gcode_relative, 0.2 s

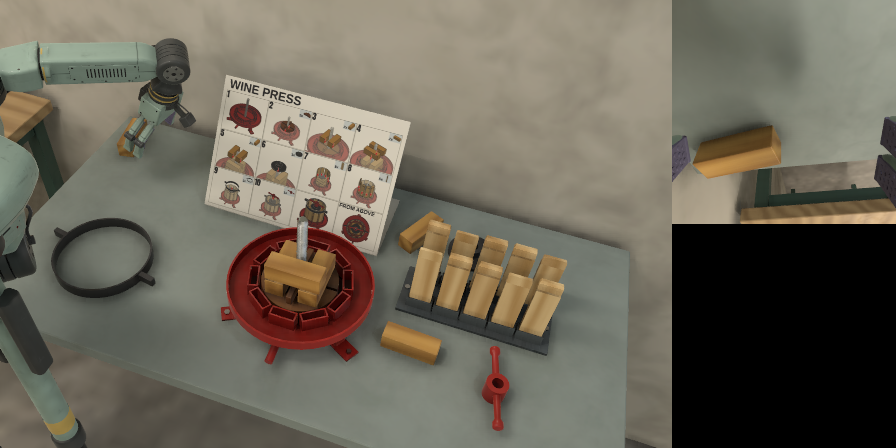R 733 29 110, 4 37 -93, -99 13 1, 120. Base. Camera -263 -708 1068, 67 19 -72, 32 -94 6

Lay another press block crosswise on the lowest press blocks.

G91 G1 X34.9 Y39.4 Z-12.0 A0.2 B0.3 C8.6 S120.0
